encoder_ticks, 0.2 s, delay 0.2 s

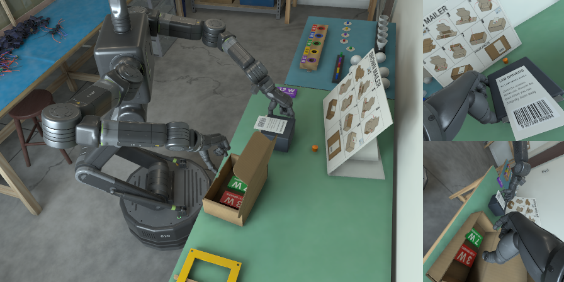R joints 58 118 -68 122 129 -36 -82, 324 -457 954, 37 -21 -91, 50 87 0, 40, tips 15 9 125, 15 84 125, 6 44 74, -10 40 66, -22 39 59. L joints 82 -5 -91 60 53 -50 58, 581 -179 848, -1 -19 -98, -93 36 -6, 42, tips 7 -8 124, 13 -86 125, 6 -44 68, -10 -41 60, -21 -40 55. Torso joints 260. Base. Camera 331 -1238 1825, -2 71 -70, 99 -5 -9
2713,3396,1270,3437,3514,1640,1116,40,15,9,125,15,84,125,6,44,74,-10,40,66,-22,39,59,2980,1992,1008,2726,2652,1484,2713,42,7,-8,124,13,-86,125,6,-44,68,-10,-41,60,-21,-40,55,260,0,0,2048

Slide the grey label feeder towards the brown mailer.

2713,3396,1270,3437,3513,1641,1116,40,15,9,125,15,84,125,6,44,74,-10,40,66,-21,39,59,2980,2000,1011,2732,2658,1490,2703,25,15,-8,125,15,-85,126,6,-44,72,-10,-41,63,-22,-40,58,260,0,0,2048
